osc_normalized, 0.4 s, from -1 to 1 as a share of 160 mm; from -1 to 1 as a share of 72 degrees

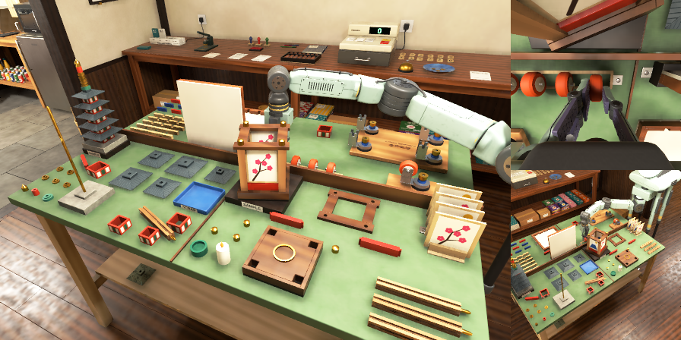R 884 -108 70, 0 0 -100, 99 -12 0, 20. Base. Camera 615 829 642, 30 -77 -56, -94 -33 -5

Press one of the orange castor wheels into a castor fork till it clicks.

[-0.078, -0.086, 0.400, 0.001, -0.001, -0.066, 0.80, 0.000, 0.000, 0.000]
